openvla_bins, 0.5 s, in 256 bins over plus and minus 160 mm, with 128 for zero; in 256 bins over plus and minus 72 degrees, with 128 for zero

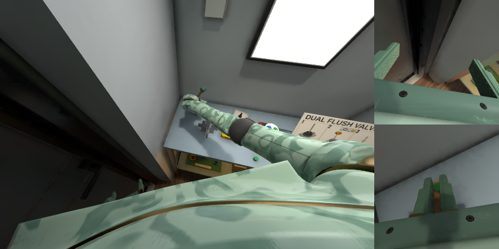R 90 -148 799, 36 -21 91, 88 40 -26, 11. L -275 297 578, -36 -26 90, 89 -38 25, 110. Base. Camera 671, 0 -54 -84

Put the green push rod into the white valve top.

173 127 63 128 137 142 18 128 128 128 128 128 128 255 128 128 128
